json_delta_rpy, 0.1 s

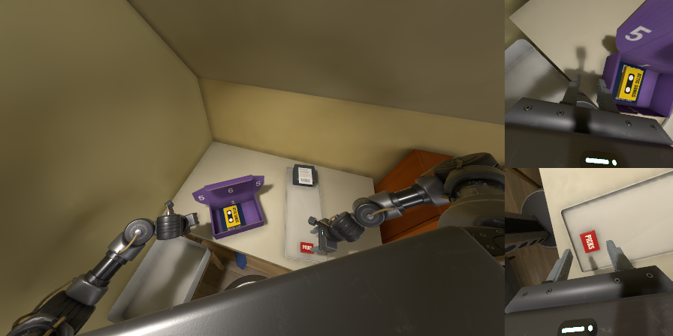R 261 -321 122, 11 23 -97, 90 -44 0, 64. L 467 179 138, 43 -10 -90, 6 -99 14, 30. Base. Camera 123 -19 876, 61 -15 -78, -24 -97 0

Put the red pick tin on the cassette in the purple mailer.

{"right": {"position": {"x": -0.7, "y": -0.1, "z": -15.7}, "rotation": {"roll": -0.2, "pitch": 0.1, "yaw": 0.7}}}
